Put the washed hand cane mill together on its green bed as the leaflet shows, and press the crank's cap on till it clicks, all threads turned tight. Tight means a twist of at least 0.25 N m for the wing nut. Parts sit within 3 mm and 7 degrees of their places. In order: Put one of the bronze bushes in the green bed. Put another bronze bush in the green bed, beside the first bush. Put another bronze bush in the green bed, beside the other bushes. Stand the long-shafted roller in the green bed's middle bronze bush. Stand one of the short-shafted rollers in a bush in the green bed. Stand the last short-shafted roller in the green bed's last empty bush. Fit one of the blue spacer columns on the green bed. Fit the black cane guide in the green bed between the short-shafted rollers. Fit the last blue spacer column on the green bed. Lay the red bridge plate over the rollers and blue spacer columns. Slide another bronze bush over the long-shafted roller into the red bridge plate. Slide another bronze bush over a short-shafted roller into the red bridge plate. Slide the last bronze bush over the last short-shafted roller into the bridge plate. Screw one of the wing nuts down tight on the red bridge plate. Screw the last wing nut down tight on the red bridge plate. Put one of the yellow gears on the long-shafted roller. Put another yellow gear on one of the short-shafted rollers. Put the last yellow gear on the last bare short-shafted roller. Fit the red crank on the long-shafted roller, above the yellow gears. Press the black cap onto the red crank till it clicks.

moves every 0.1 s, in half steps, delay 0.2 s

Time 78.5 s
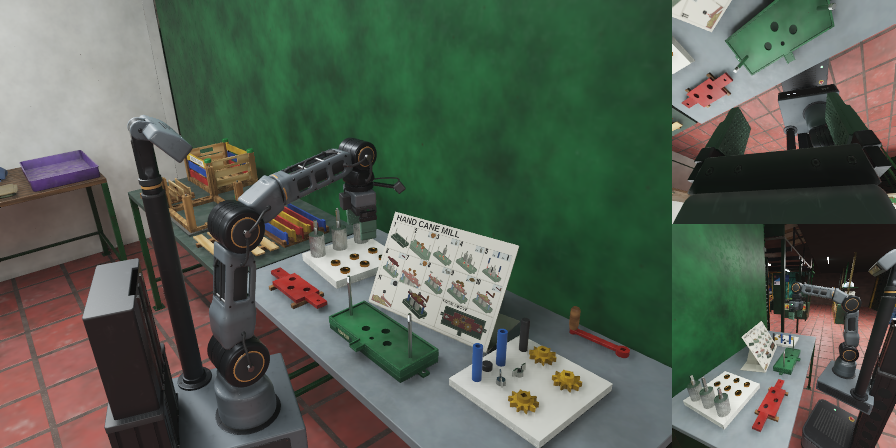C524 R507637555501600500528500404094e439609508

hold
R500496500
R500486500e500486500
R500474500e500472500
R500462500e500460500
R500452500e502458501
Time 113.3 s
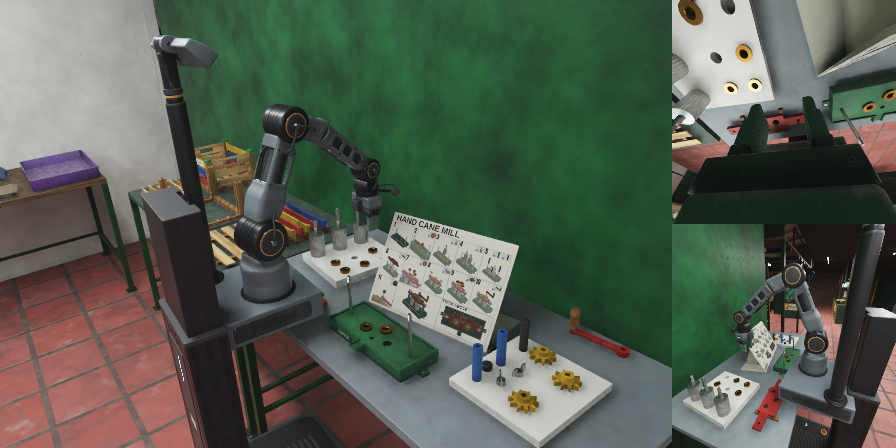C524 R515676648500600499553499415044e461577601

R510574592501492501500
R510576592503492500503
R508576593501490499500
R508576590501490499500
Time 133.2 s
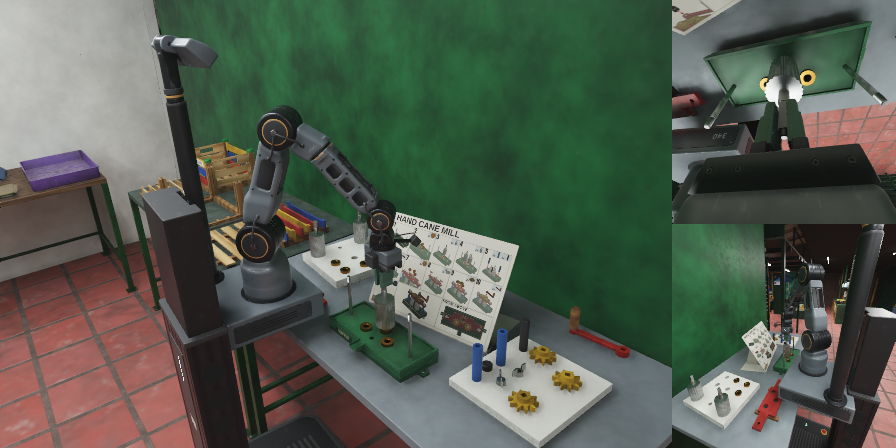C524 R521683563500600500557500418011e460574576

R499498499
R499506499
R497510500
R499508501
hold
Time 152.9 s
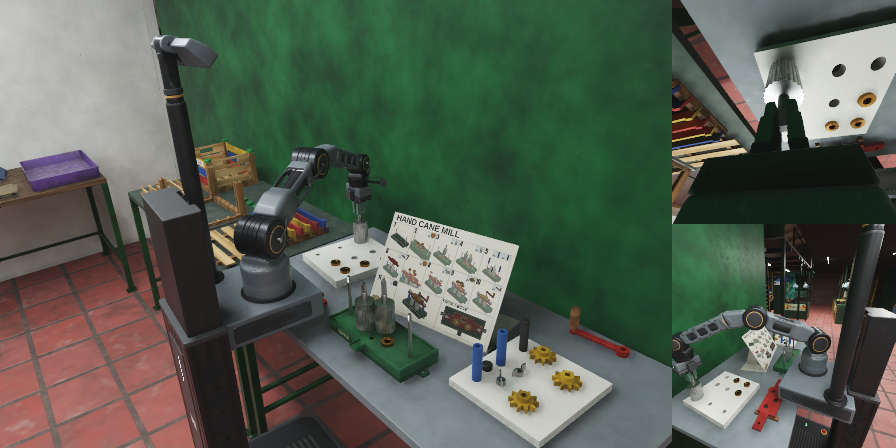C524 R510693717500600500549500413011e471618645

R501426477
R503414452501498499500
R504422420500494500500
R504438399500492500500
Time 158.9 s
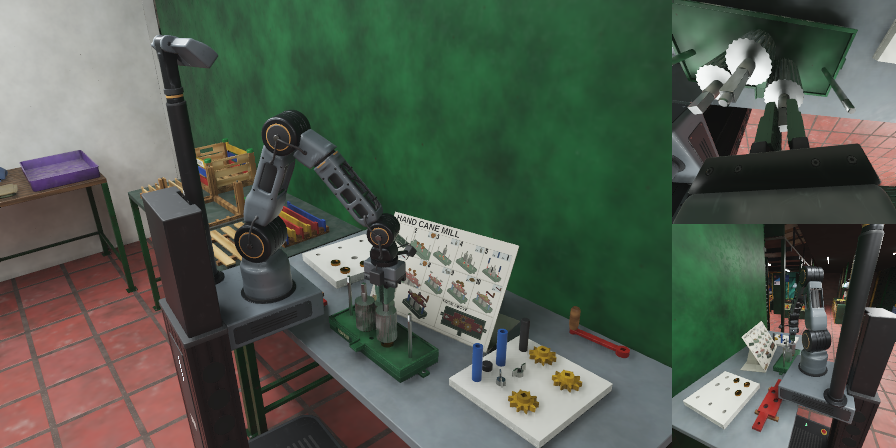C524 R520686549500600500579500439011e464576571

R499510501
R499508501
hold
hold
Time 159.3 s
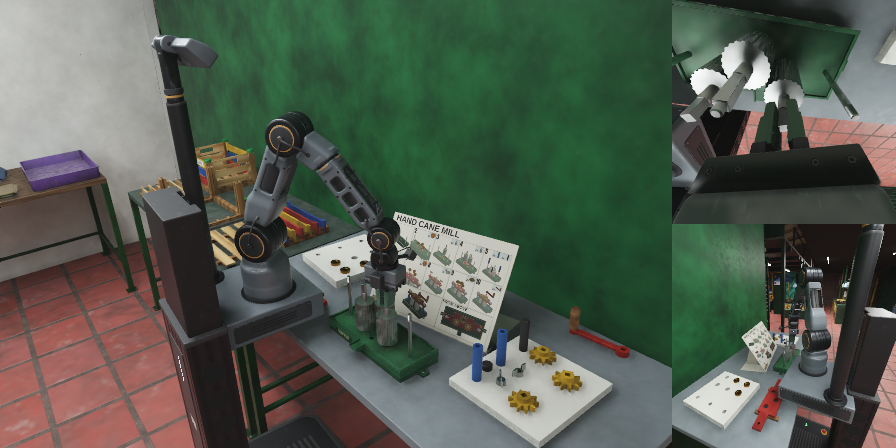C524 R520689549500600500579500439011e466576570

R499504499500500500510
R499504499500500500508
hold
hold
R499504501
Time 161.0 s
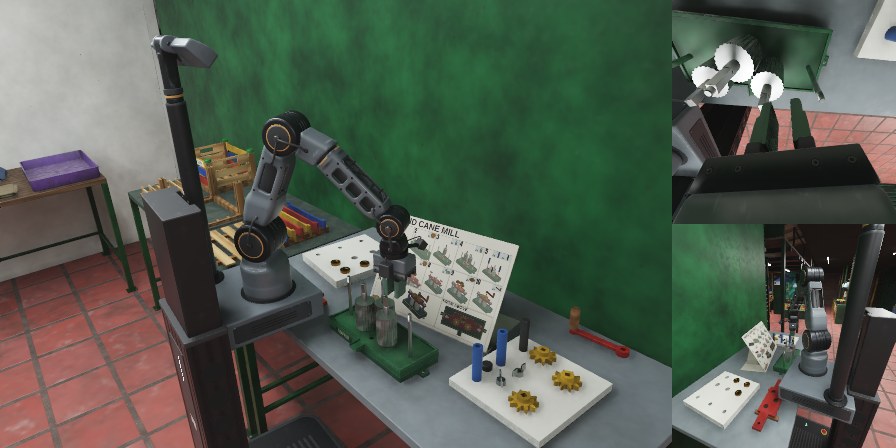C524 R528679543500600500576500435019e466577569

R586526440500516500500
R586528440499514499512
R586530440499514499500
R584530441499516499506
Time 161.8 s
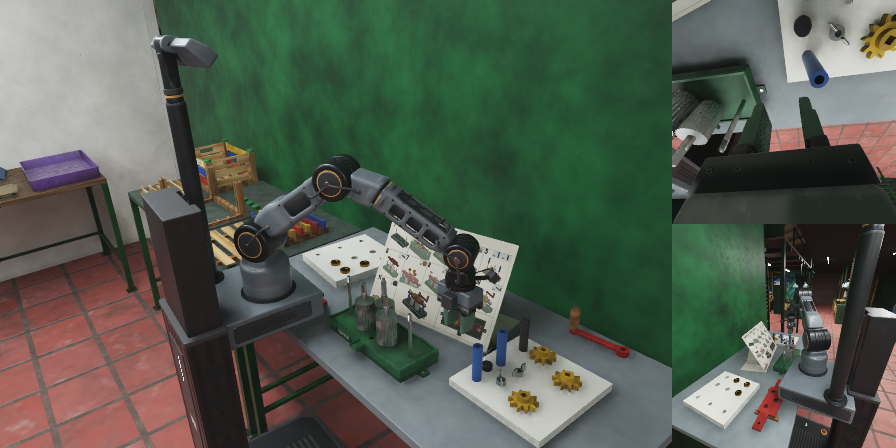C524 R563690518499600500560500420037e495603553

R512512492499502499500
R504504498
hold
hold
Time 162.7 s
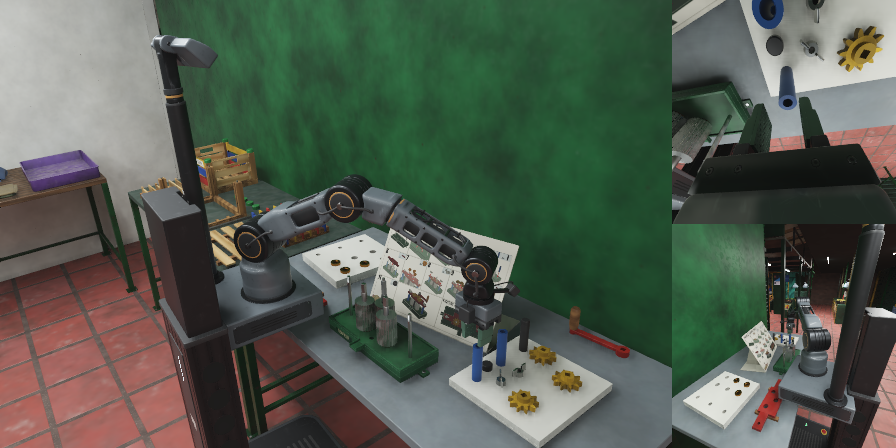C524 R571695513500600500557499418037e500614549

R501534499
R500524500
R500512500
R500504500
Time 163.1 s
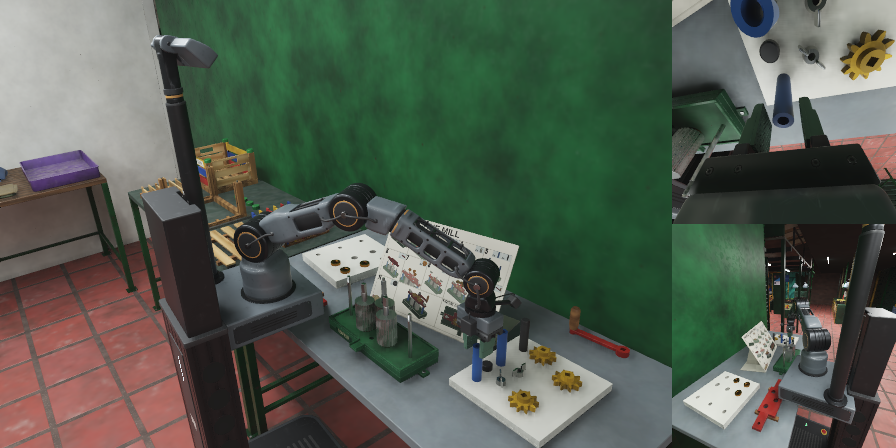C524 R572703512500600500557500418037e502619548

hold
R500500500500500500475
hold
hold
hold
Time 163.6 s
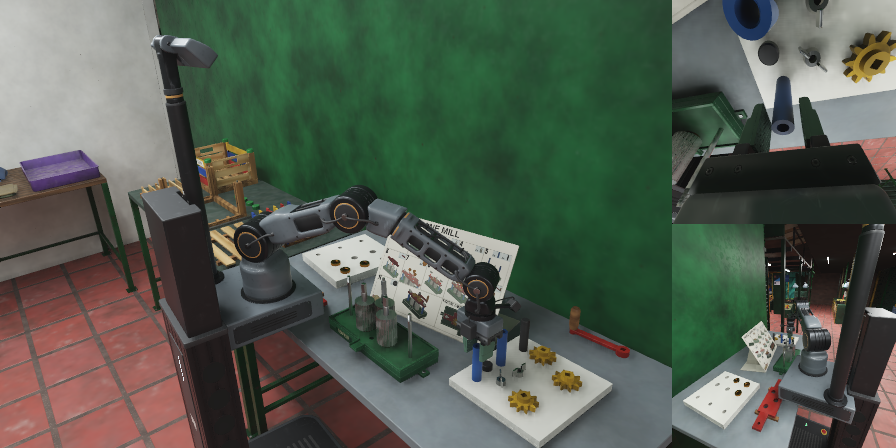C524 R572705512500600500557500418037e502620548

hold
hold
hold
hold
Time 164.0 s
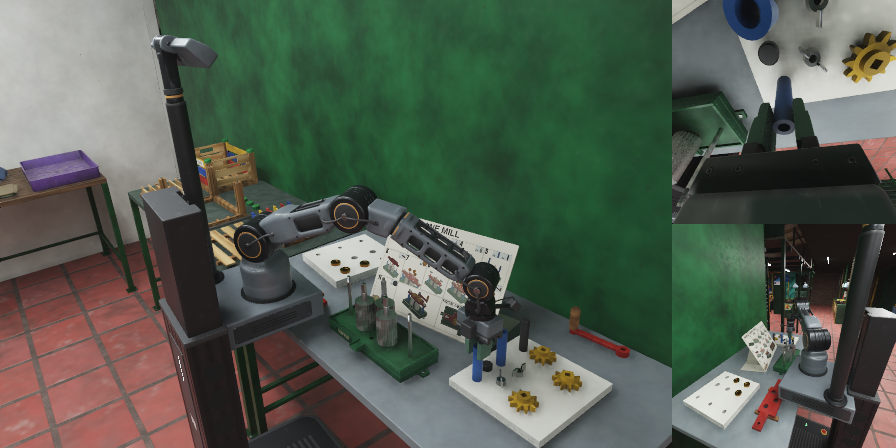C524 R572705512500600500557500418024e502620548

R500480500
R500460500
R500442500
R497436500
R485430508
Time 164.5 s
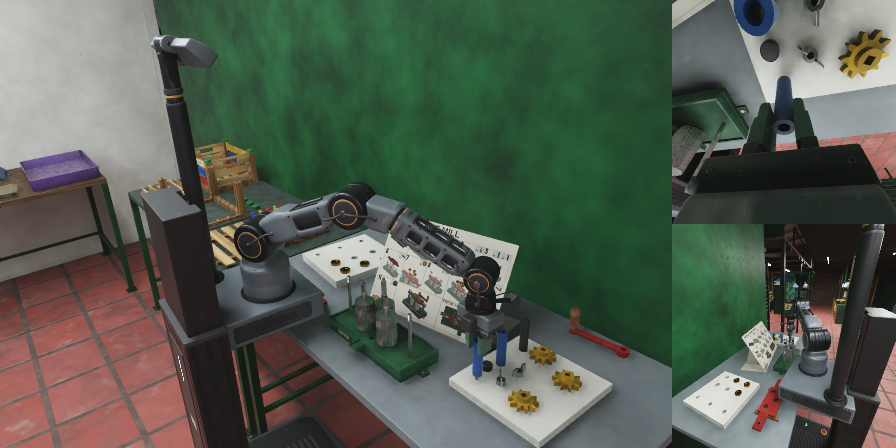C524 R572700512500600500557500418024e502618548

R468428517
R448432529
R431438538
R422442543
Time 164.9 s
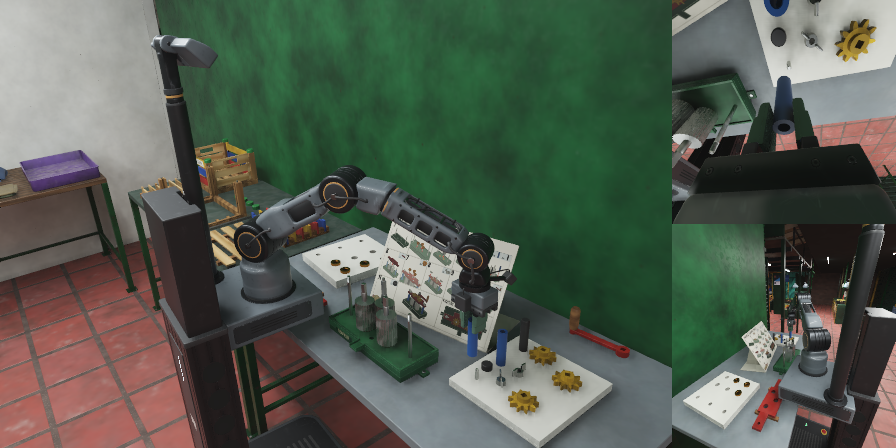C524 R567685514501600499557499418024e497607551

R420442544
R422442543
R422444543
R423454541
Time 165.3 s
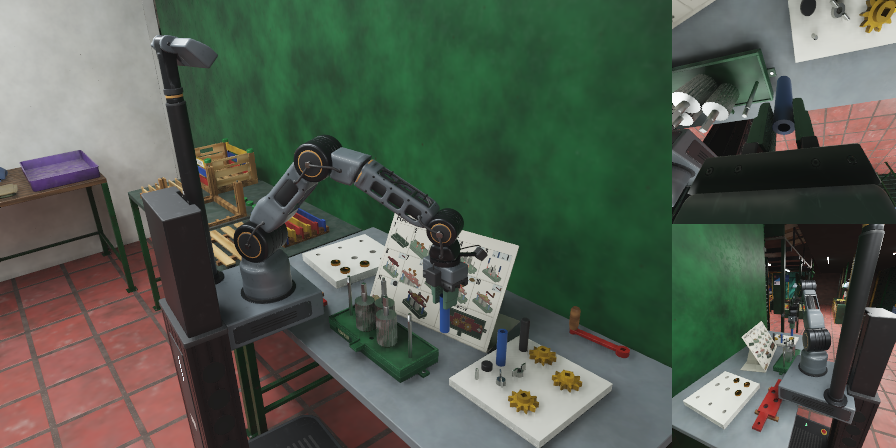C524 R551673523501600499557499418024e483590558

R429468538
R448490529
R468506517
R488510508
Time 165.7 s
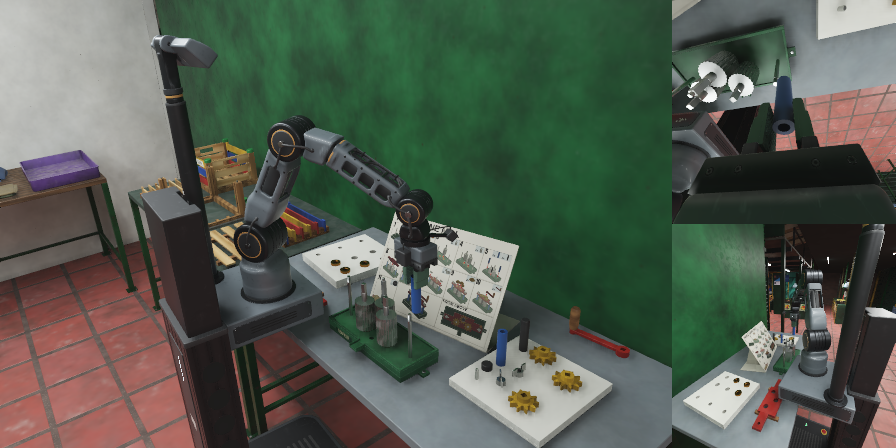C524 R536664531501600499557499418024e468578565

hold
R500500500
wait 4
R500506500501500501500
R503514500
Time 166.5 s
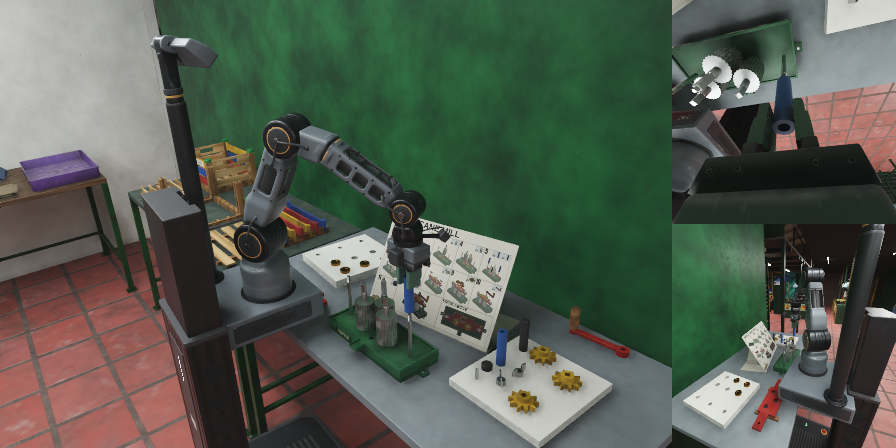C524 R534666533500600500557500418024e465577567

R503518500
R501516501
R499510501
hold
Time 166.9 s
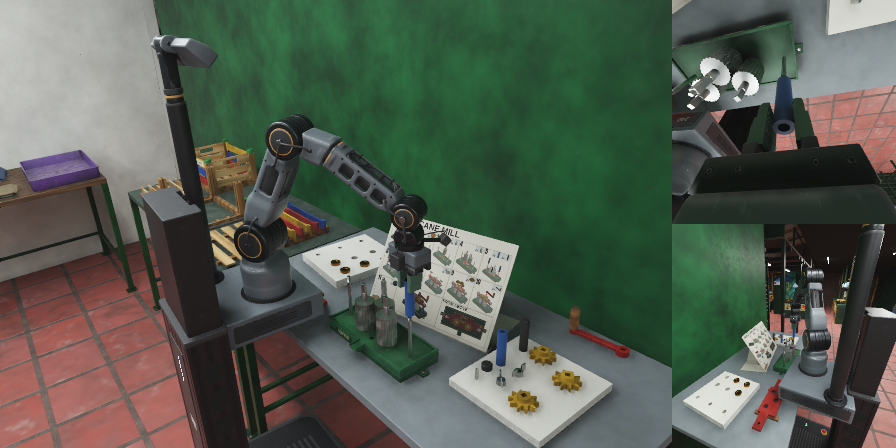C524 R534669533500600500557500418024e467578566

hold
hold
R500514500
R500532500
R500550500
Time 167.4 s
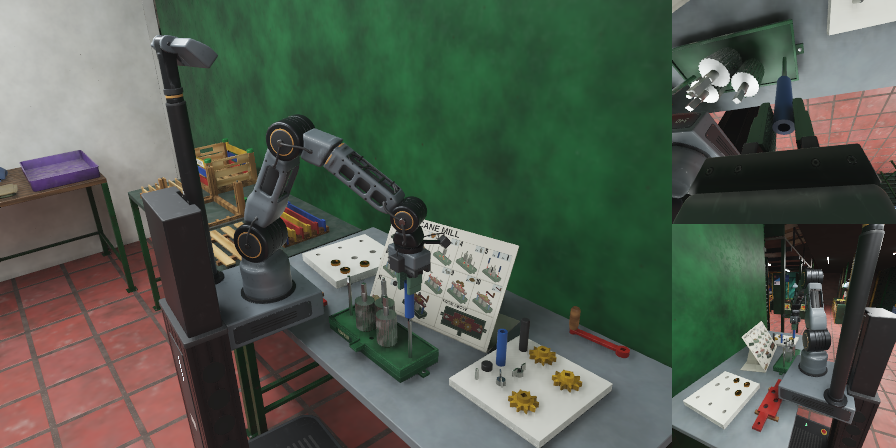C524 R534669533500600500557500418024e467578566

R500560500
R500566500
R500568500
R500568500
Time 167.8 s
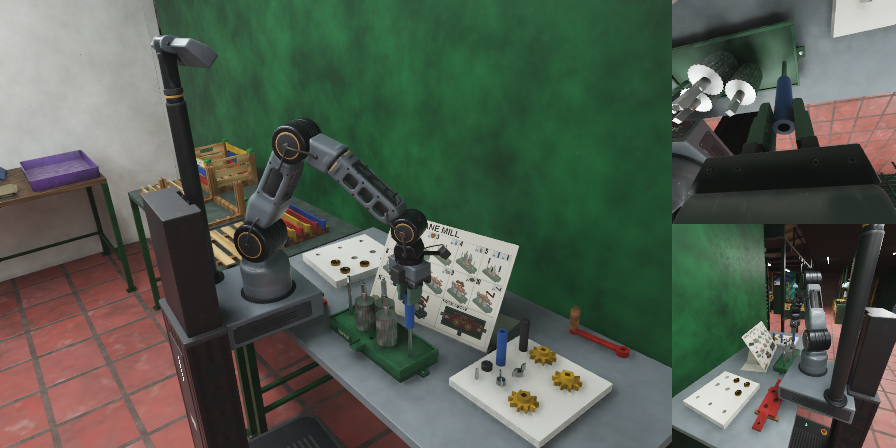C524 R534679533500600500557501418024e471580564

R500566500
R500556500
R501546499
R501532499
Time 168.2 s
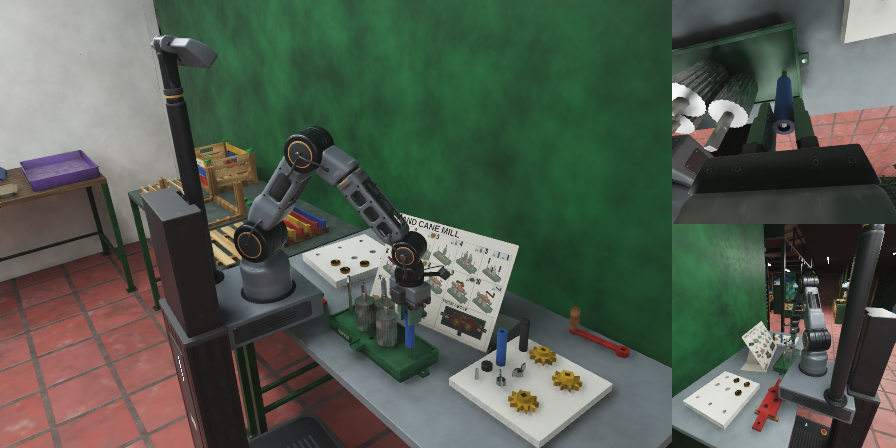C524 R534694533500600500557501418024e479585560

R501520499
R501510499
hold
hold
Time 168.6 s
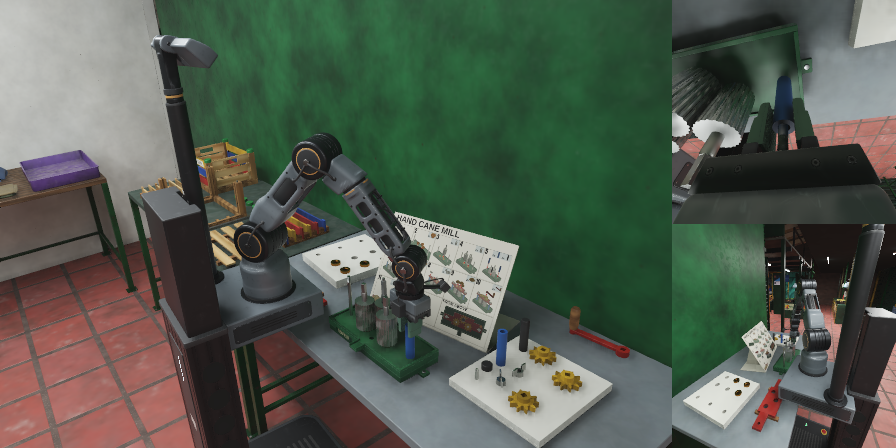C524 R534701533500600500557501418024e482589558

R501502499500500500510
R501502499500500500508
hold
hold
hold
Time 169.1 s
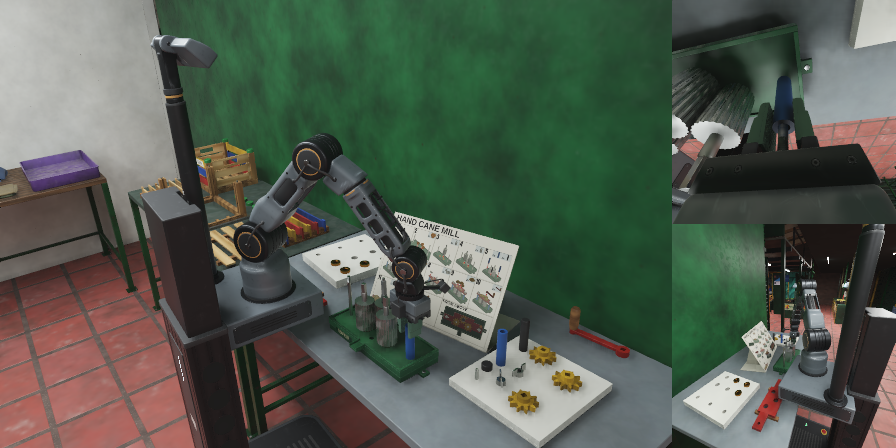C524 R534702533500600500557500418025e483589558

hold
R499492501
R500478500
R500462500
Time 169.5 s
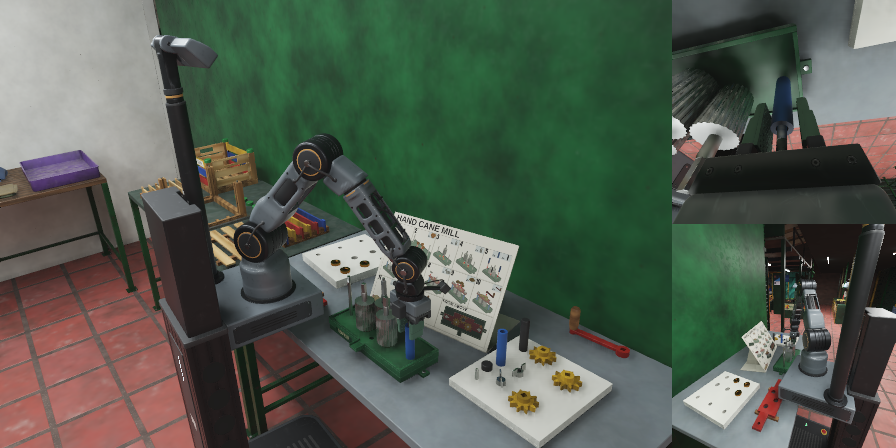C524 R534702532500600500557500418032e483589558

R500448500
R500444500
R500442500
R514448502501504499500
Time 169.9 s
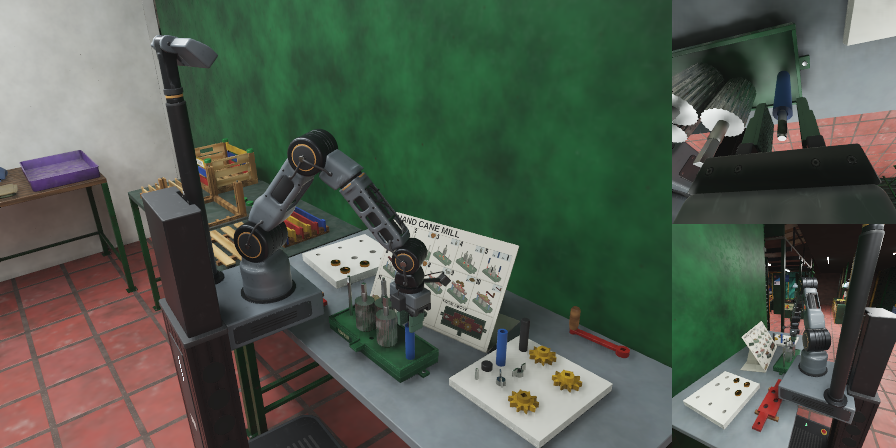C524 R534696532500600500557500418032e479586560

R541456505501510496500
R574476507502516491500
R600500508504522490500
R612518509505524488503
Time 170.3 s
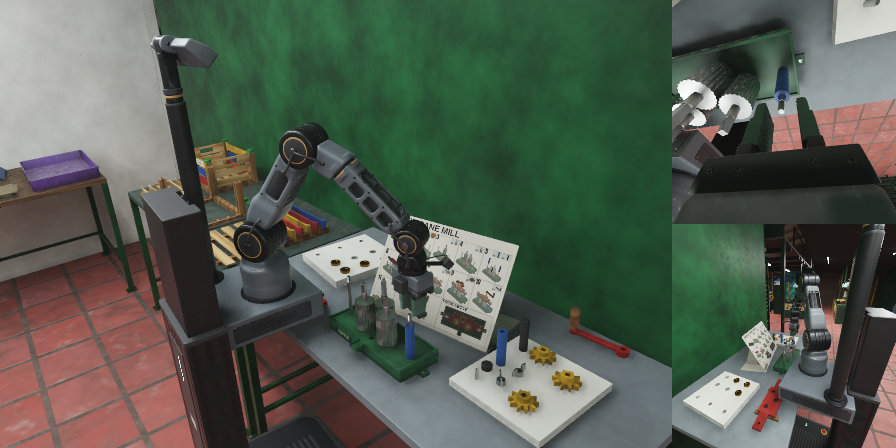C524 R538683533502600501554500416032e475583563

R617522510505526486500
R617522510503526484500
R617520510503526484500
R618522509505526486500
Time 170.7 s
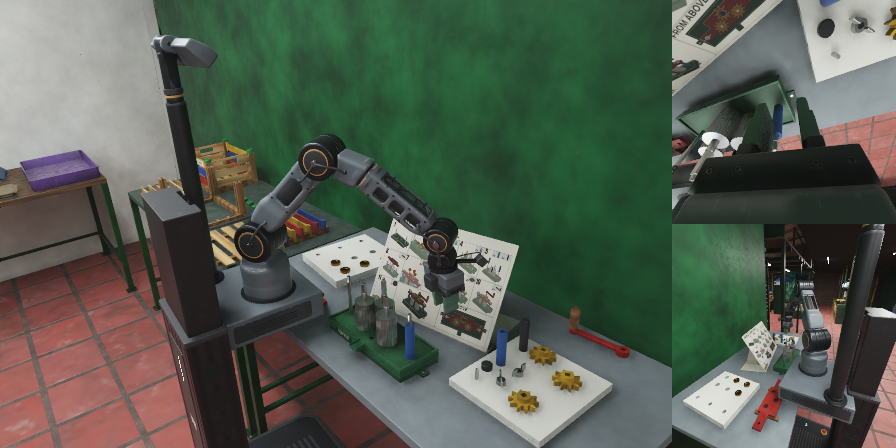C524 R560685535510599503539499408032e487591561

R618522509505526486500
R615522509503526484500
R610520509503524484500
R590520507503520487500
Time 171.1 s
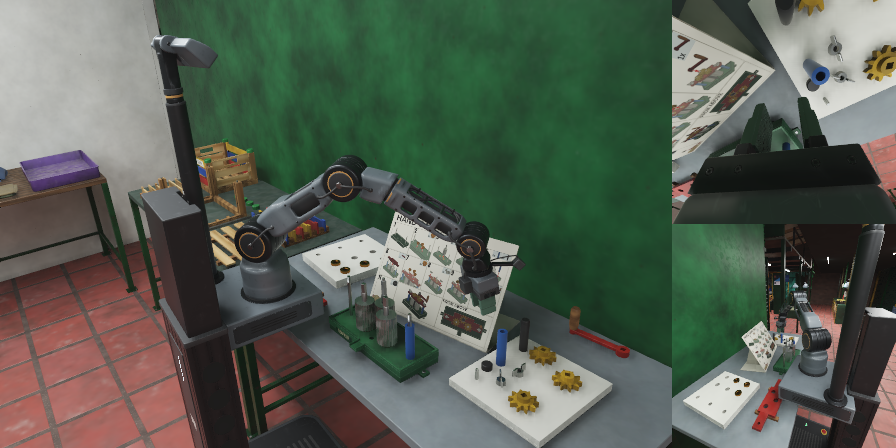C524 R584689537520598503521499402035e500606560

R558520504502512491500
R528514501500506494500
R510506501
R503502500
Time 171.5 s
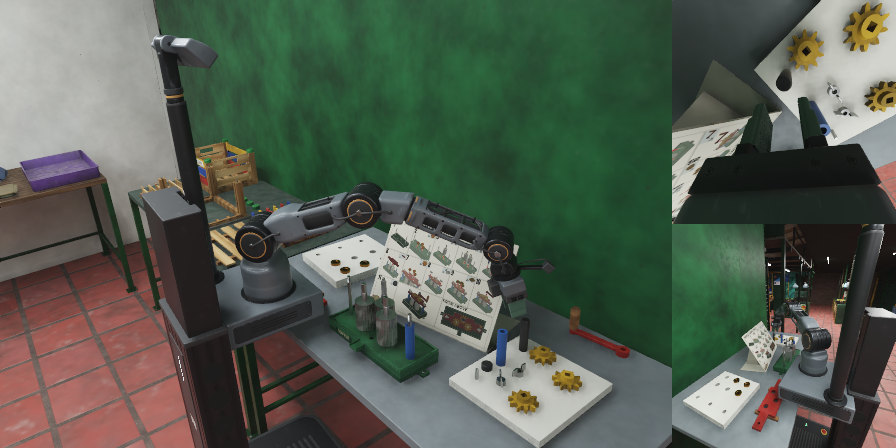C524 R602694538528596502507500400035e509624560

hold
hold
hold
R503512497
R505526497
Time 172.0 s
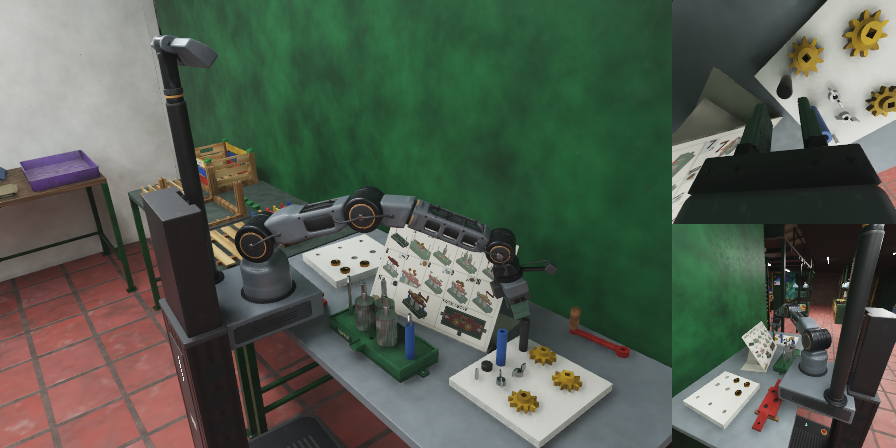C524 R604694538529596501506499400035e510626561

R507538495
R505540497
R501536499
R501526501
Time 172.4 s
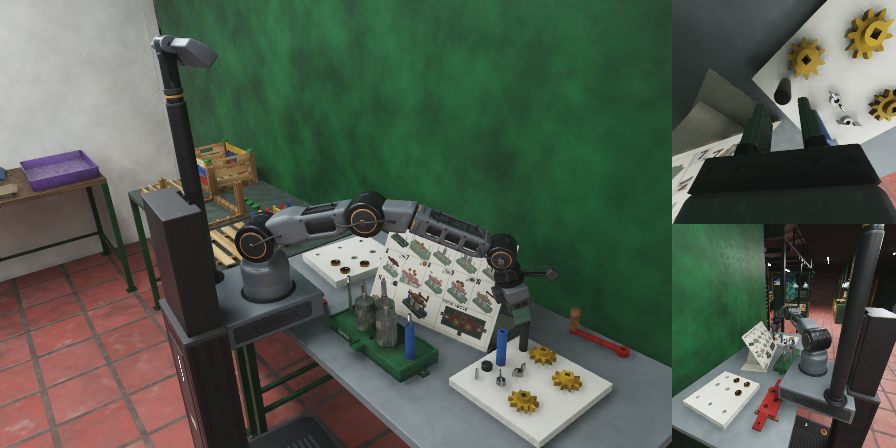C524 R605699538529596501506499400035e511630560

hold
R500504500
hold
R500500500500500500475
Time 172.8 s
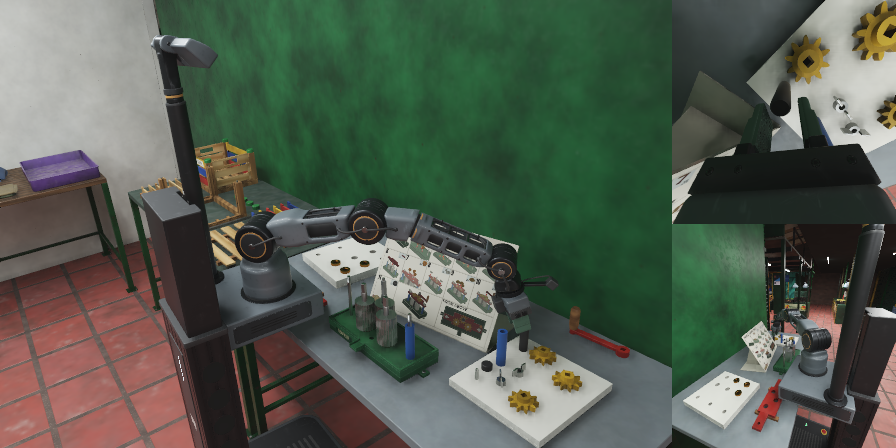C524 R605705538529596501506499400035e512634560

hold
hold
hold
hold
hold
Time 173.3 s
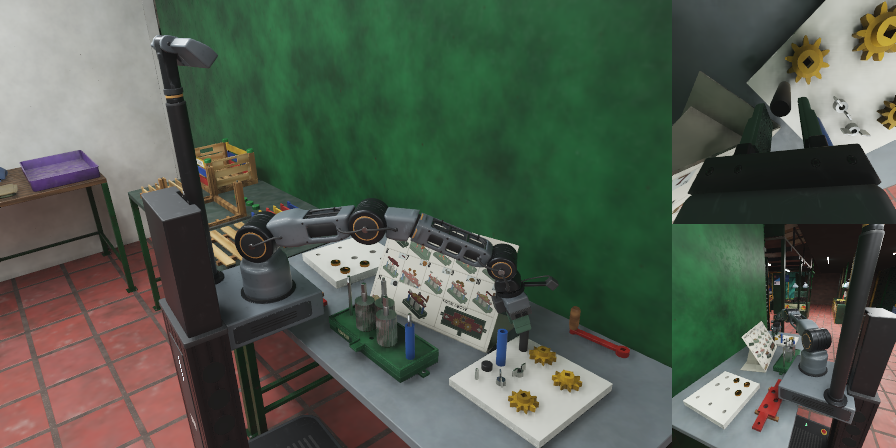C524 R605705538529596501506499400034e512634560

hold
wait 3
R500488500
R500474500
R500458500
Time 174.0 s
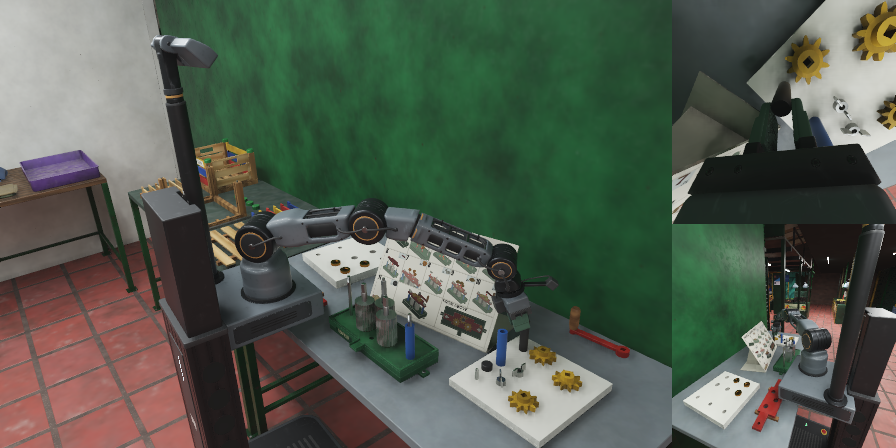C524 R605705538529596501506499400021e512634560

R496450499
R479442503500498500500
R456438507500494500500
R428442511500488500500
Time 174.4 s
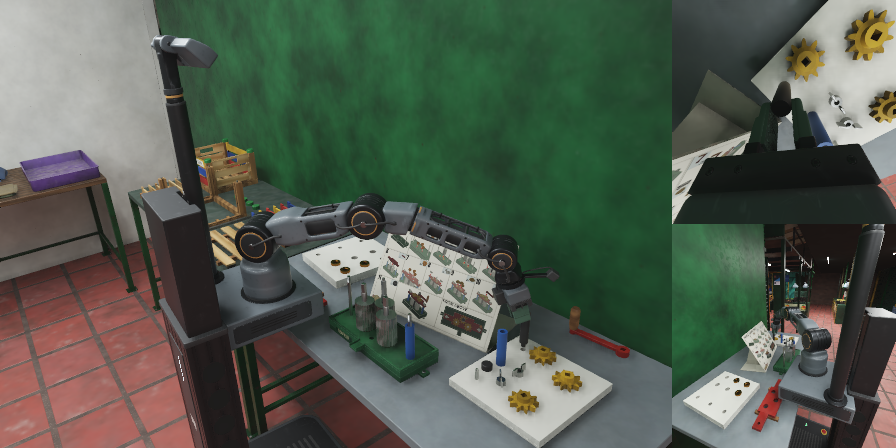C524 R605699538530596501506499400021e511629560

R409452515501486501500
R398458516501484501500
R398460516501484501500
R398460516501484501500
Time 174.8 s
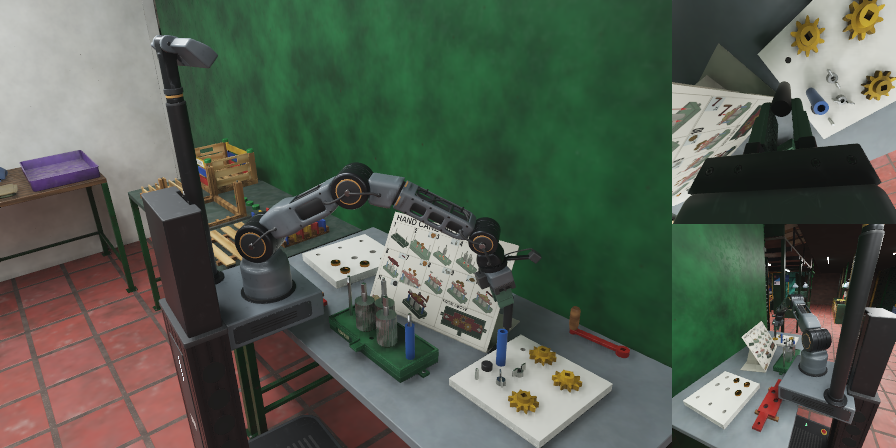C524 R594687539530595503512499401021e501607562

R399460514501484501500
R399460514500484503500
R399460514500484503500
R400462516500484500500
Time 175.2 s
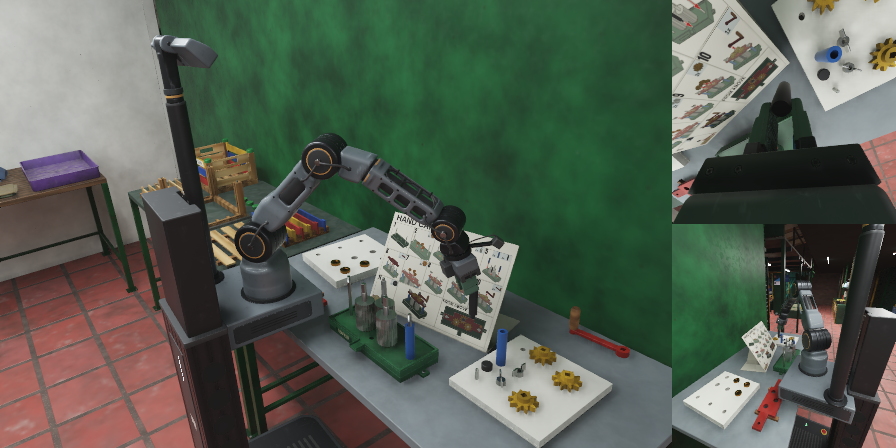C524 R570677543530595507524500403021e485588564

R399460514500484500500
R398460516501484501500
R400460516500484503500
R400460516500484503500
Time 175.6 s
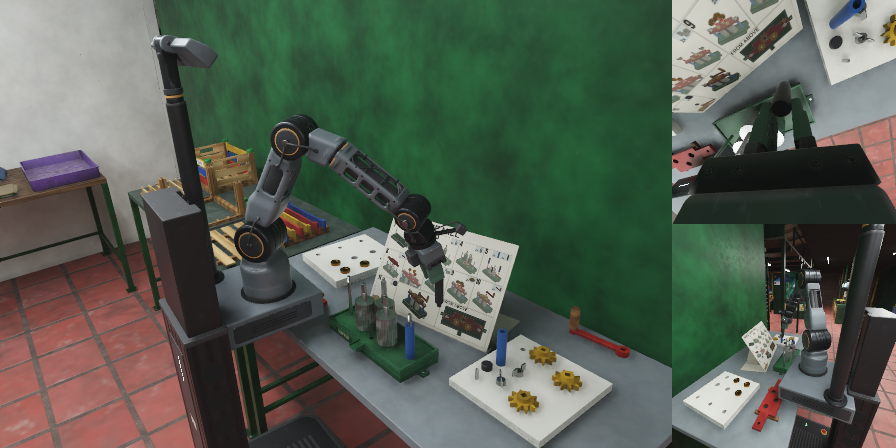C524 R549669546529595510535499406021e467577569

R399462514501484501500
R399468514501484501500
R400484516500484500500
R416524513500486500500
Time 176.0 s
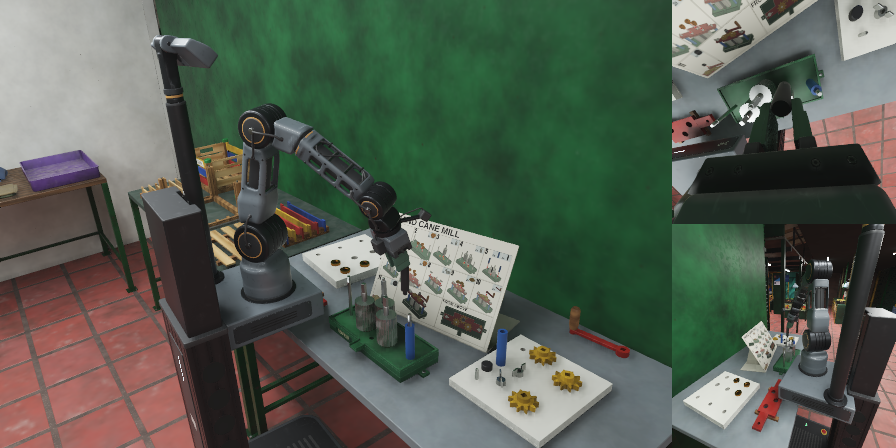C524 R528660550527595513546500411021e447571576

R433562510500488503500
R455586505500492503500
R469590505500494500500
R483584504
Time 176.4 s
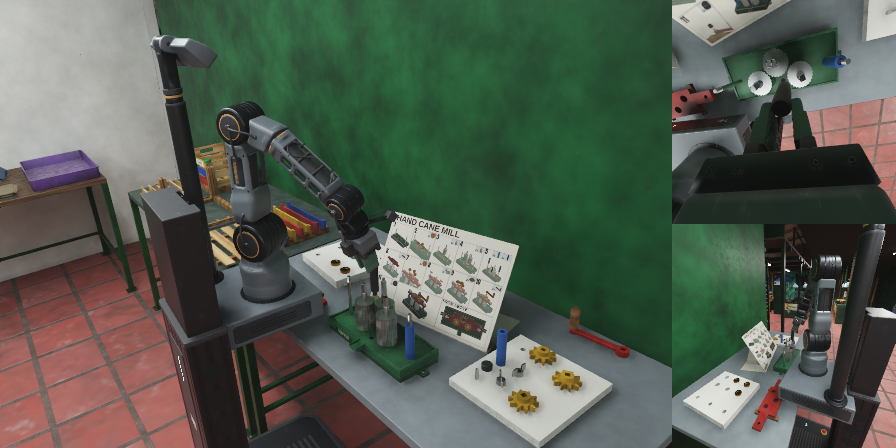C524 R509664552525595516554500416021e436570582

R494576500
R499572499
R499568499
R500554500
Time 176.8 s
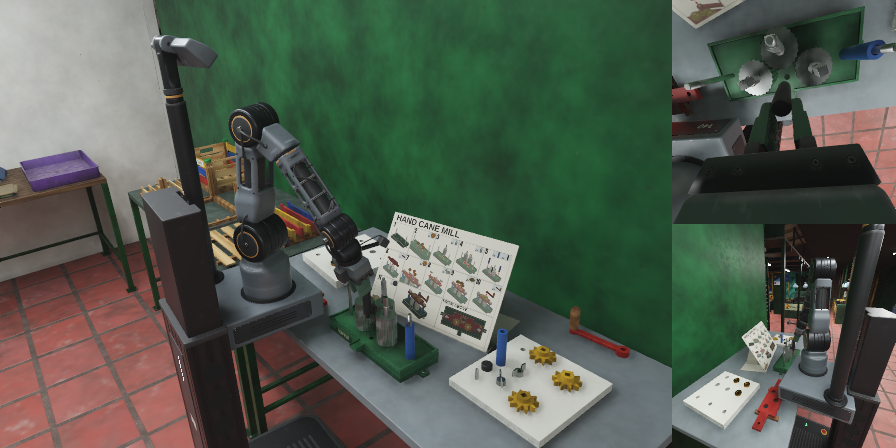C524 R506682553525595517557500418021e446571576

R500538500
R500518500
hold
R500500500
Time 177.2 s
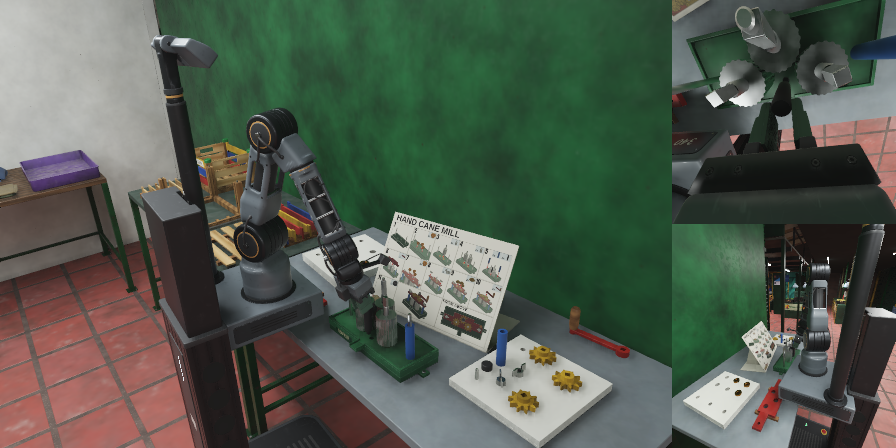C524 R506694553525595517557500418021e456574569

hold
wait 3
R504504501
R509510505
R510514504497500500500
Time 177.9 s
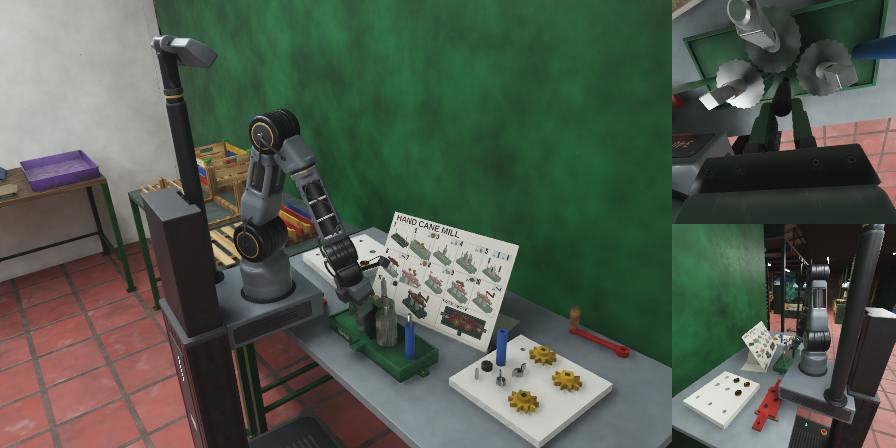C524 R505695553525595517557499418021e457574568

R506514502
R504514501
R500516500
R500516500
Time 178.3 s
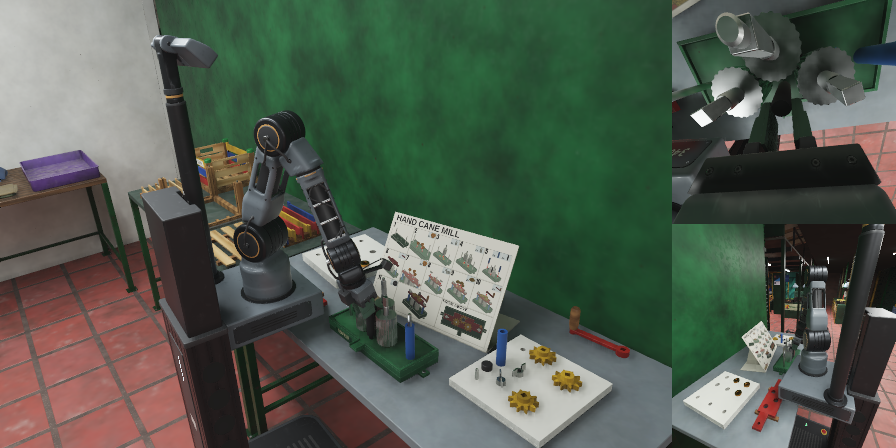C524 R507698554525596515557499418021e460575567

R500514500
hold
hold
hold
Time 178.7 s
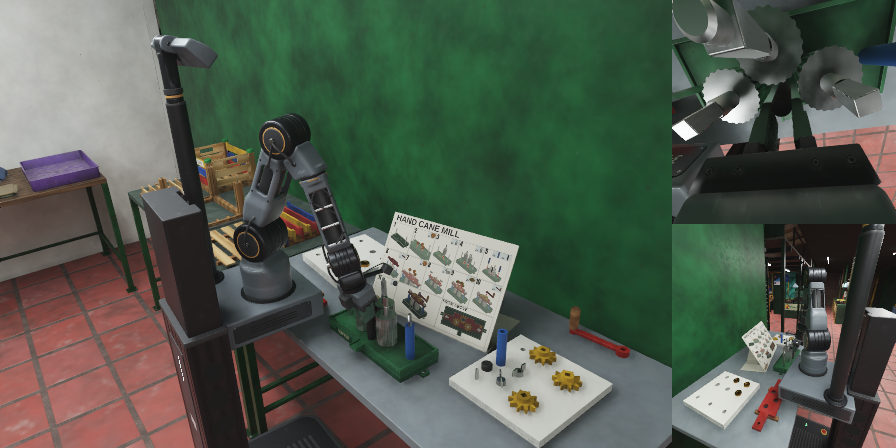C524 R507702554525596515557499418021e464577565

R500502500500500500510
R500502500500500500504
R497496497
R491488495
R490472494
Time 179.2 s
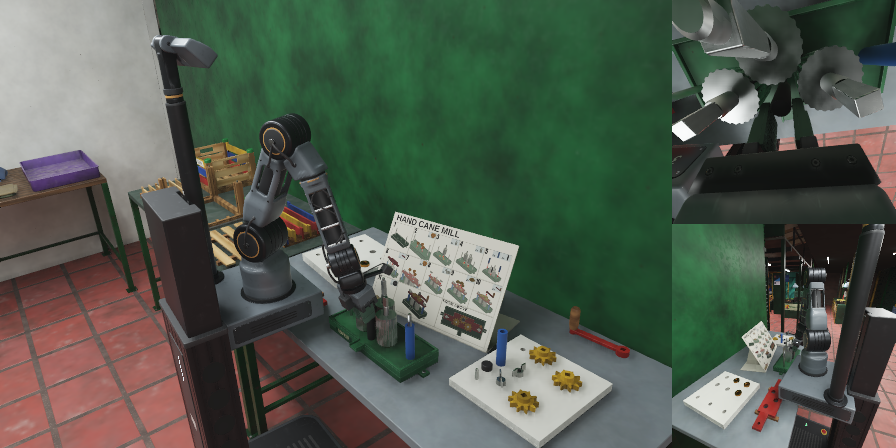C524 R507701553525596515557498418026e464577565

R493452496
R499434499
R500422500
R500428500
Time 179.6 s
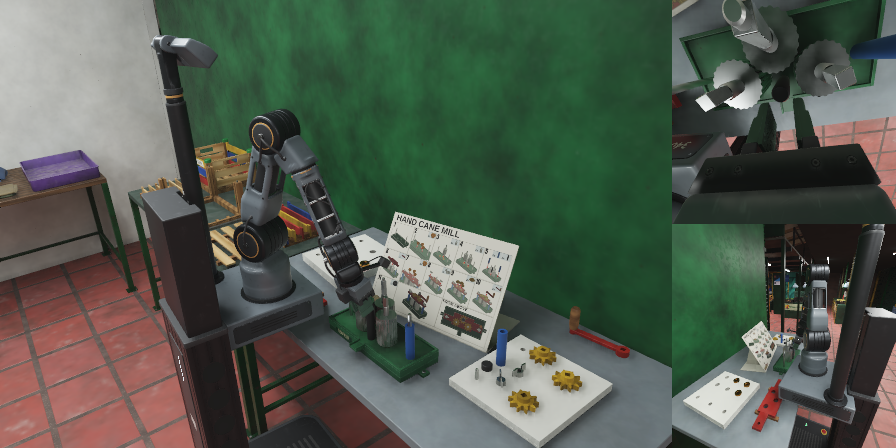C524 R506696552525596515557498418025e457574568

R500446500
R503470500
R503488500
R500498500
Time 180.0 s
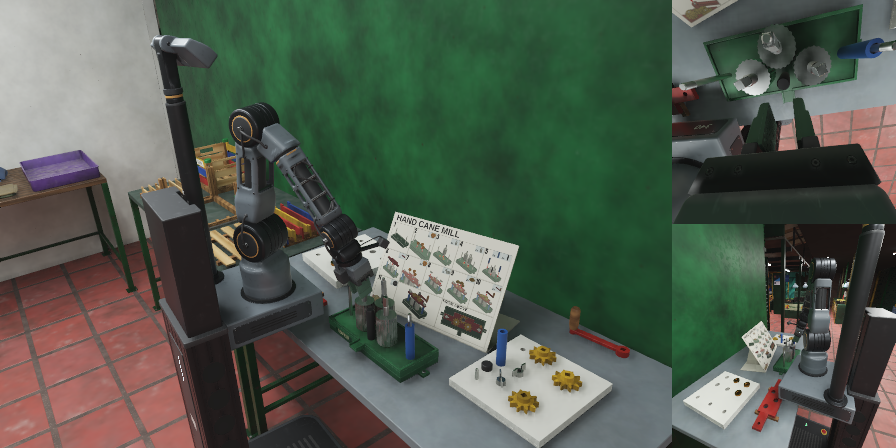C524 R506680552525596515556498417025e444571576

hold
hold
B498500498
B494500490
B487500479
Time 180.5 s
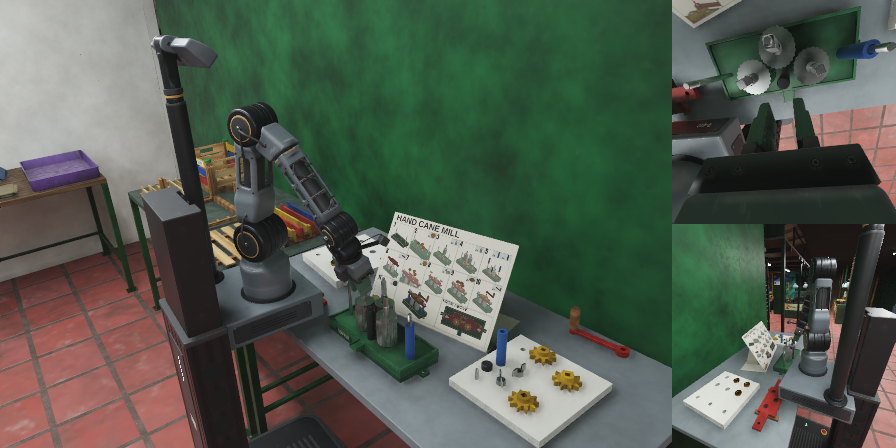C524 R506679552525596515557499418025e443571577

B479501467
B472501456
B466502447
R498500499 B461502439
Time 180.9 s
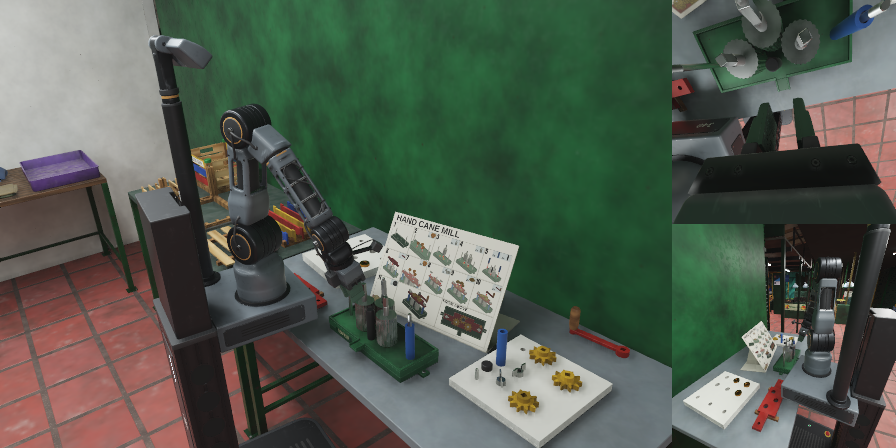C524 R498679544526596514551499414025e439571574

B456503433
B452503427
B449504423
B448504420
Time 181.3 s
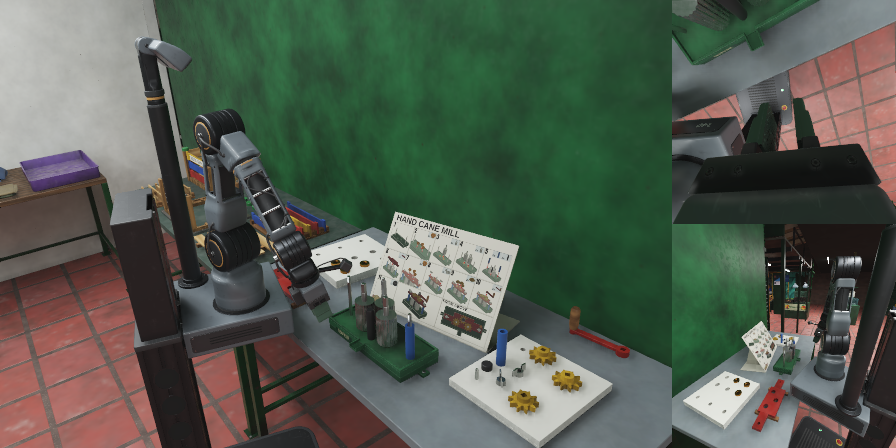C524 R480680526528596509537499407025e425571564

R500498500500502500500 B447504419
B447504420
B448504422
B451504426
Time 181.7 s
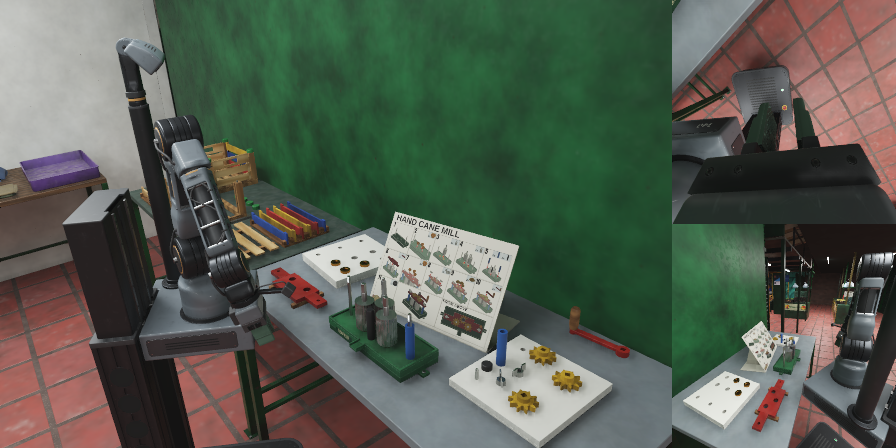C524 R443679503529596502510499401025e403571555

B454503431
B458503438
B463502445
B469502454
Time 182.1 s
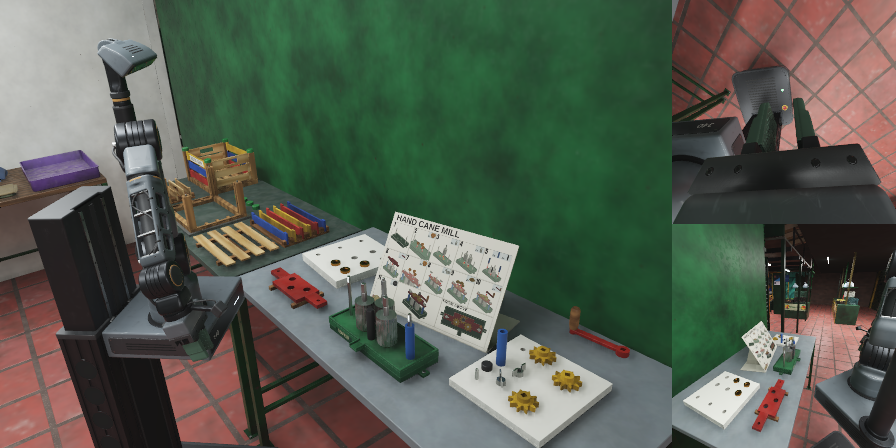C524 R409679492529596495489499401025e380571552

B476501464
B483501474
R502502500500498500500 B490501485
R504502502 B498501493
